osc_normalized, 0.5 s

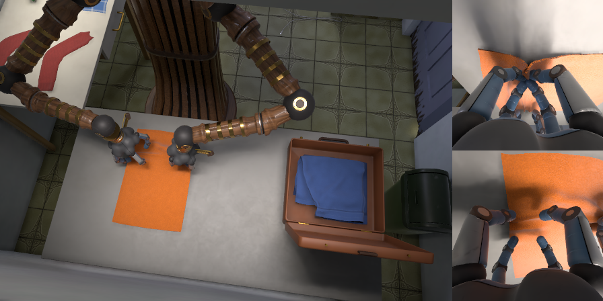R 520 -72 47, 0 17 -99, 69 71 12, 72, tips 0 -46 179, 46 0 178, 0 45 179, -45 0 178. L 520 133 46, 0 -17 -99, 69 71 -12, 10, tips 0 16 175, 13 -1 173, -3 -14 174, -7 0 171. Base. Camera 953 423 1477, -33 -7 -94, -15 99 -2

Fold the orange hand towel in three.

[-0.004, 0.023, 0.001, 0.000, 0.000, 0.000, 0.24, 0.000, 0.000, 0.000, 0.000, 0.000, 0.000, 0.000, 0.000, 0.000, 0.000, 0.000, 0.000, 0.000, 0.000, 0.000, 0.000, 0.000, 0.000, 1.00, 0.000, 0.000, 0.000, 0.000, 0.000, 0.000, 0.000, 0.000, 0.000, 0.000, 0.000, 0.000, 0.000, 0.000, 0.000]
